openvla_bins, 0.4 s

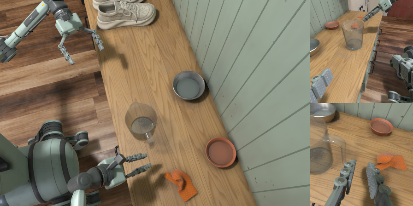R -41 207 869, 69 -7 72, 41 86 -31, 25. L -254 -176 949, 49 86 14, -77 50 -40, 116. Camera 1007, 0 -38 -92

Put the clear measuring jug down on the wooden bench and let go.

132 140 121 128 128 128 54 128 128 128 128 128 128 255
